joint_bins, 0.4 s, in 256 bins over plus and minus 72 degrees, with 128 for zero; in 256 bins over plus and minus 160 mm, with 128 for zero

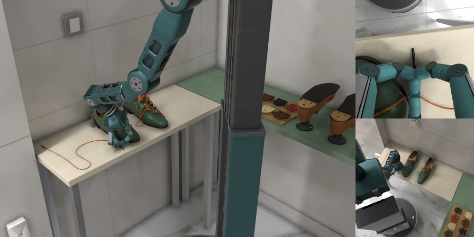R joints 34 20 50 -24 -103 -37, 331 -221 4, 0 0 -100, 100 8 0, 0, tips 0 -8 137, 6 3 137, -7 4 135. Torso joints 828. Base. Camera 149 1215 934, -4 -87 -49, -100 5 -1

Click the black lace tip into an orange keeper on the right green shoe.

128 125 138 127 121 125 0 128 125 130 132 130 132 124 130 131 128 128 128 128
